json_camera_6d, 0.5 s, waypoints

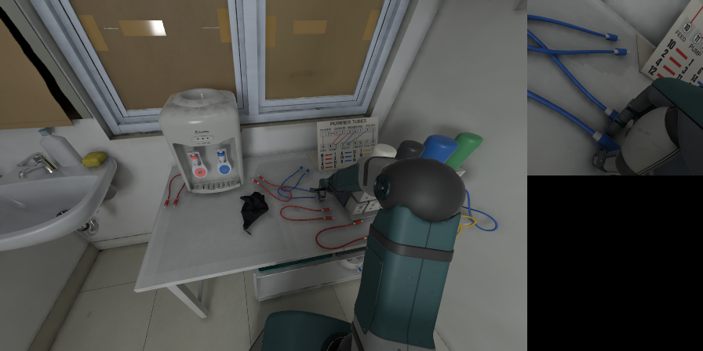R 271 102 837, 0 74 67, 16 -66 73, 14, tips 15 26 125, 16 67 126, 6 44 74. Base. Camera 1397, 0 -75 -66
{"arm": {"position": [0.271, 0.102, 0.837], "rotation": [-0.987, -0.108, 0.122, 0.163, -0.659, 0.735], "gripper": 0.014, "thumb": [0.015, 0.026, 0.125], "index": [0.016, 0.067, 0.126], "middle": [0.006, 0.044, 0.074]}, "base": [0.000, 0.000, 0.000]}

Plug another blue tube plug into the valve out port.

{"arm": {"position": [0.271, 0.106, 0.839], "rotation": [-0.987, -0.106, 0.124, 0.163, -0.655, 0.738], "gripper": 0.003, "thumb": [0.015, 0.034, 0.124], "index": [0.016, 0.058, 0.126], "middle": [0.006, 0.044, 0.075]}, "base": [0.000, 0.000, 0.000]}
